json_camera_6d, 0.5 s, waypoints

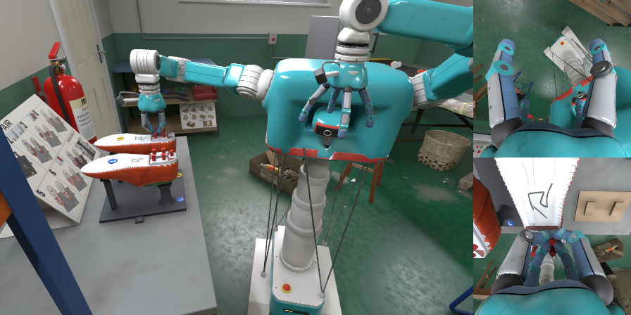R -267 -88 827, -4 86 51, 50 -42 76, 5, tips 0 -9 122, 9 0 122, 0 9 122, -9 0 122. L 223 -85 567, -2 86 51, -99 -10 12, 126, tips 0 73 123, 73 0 123, 0 -73 123, -73 0 123. Base. Camera 535, 2 -86 -51
{"right": {"position": [-0.267, -0.088, 0.827], "rotation": [-0.866, -0.280, 0.414, 0.498, -0.422, 0.758], "gripper": 0.005, "thumb": [0.000, -0.009, 0.122], "index": [0.009, 0.000, 0.122], "middle": [0.000, 0.009, 0.122], "ring": [-0.009, 0.000, 0.122]}, "left": {"position": [0.223, -0.085, 0.567], "rotation": [-0.155, 0.497, -0.853, -0.988, -0.100, 0.122], "gripper": 0.126, "thumb": [0.000, 0.073, 0.123], "index": [0.073, 0.000, 0.123], "middle": [0.000, -0.073, 0.123], "ring": [-0.073, 0.000, 0.123]}, "base": [0.000, 0.000, 0.000]}

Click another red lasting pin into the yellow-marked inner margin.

{"right": {"position": [-0.266, -0.090, 0.826], "rotation": [-0.867, -0.277, 0.415, 0.498, -0.426, 0.755], "gripper": 0.000, "thumb": [0.000, -0.009, 0.122], "index": [0.009, 0.000, 0.122], "middle": [0.000, 0.010, 0.122], "ring": [-0.009, 0.000, 0.122]}, "left": {"position": [0.223, -0.084, 0.567], "rotation": [-0.155, 0.498, -0.853, -0.988, -0.099, 0.122], "gripper": 0.126, "thumb": [0.000, 0.073, 0.123], "index": [0.073, 0.000, 0.123], "middle": [0.000, -0.073, 0.123], "ring": [-0.073, 0.000, 0.123]}, "base": [0.000, 0.000, 0.000]}
